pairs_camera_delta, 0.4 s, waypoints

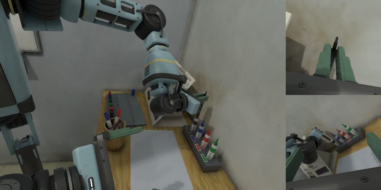R 2 130 299, 83 -9 55, 27 93 -26, 110. L 245 9 614, 85 -12 51, 50 47 -72, 10. Base. Camera 503, 11 -87 -49

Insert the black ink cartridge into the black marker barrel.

L: position x=-1 y=+11 z=+6 rotation rx=-0.3 ry=+0.2 rz=+0.5 grip=-10 | base forward=+0 left=+0 turn_left=+0.0
